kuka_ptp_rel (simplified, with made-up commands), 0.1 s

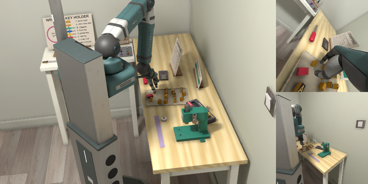R joints -16 68 126 -53 -19, 439 113 52, 11 -18 -98, 85 52 0, 16, tips 15 25 125, 15 69 126, 7 44 74. Torso joints 817. Base. Camera -763 -1200 1275, 52 64 -57, 74 -67 -7

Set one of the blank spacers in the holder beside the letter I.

PTP_REL {A1 -0.18, A2 0.25, A3 -0.30, A4 0.03, A5 -0.14}
GRIP(15.5)
